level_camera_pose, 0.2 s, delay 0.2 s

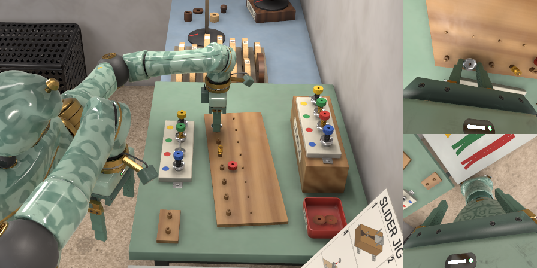R -156 783 780, 0 100 0, -32 0 -95, 110. L 49 975 1322, 0 100 1, -2 1 -100, 31. Base. Camera 1014, 0 61 79, 100 -1 0
R461696445500600500468500405110 L512744580500600501498501400031 B500500500

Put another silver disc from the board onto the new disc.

L504733571500600501498501400015
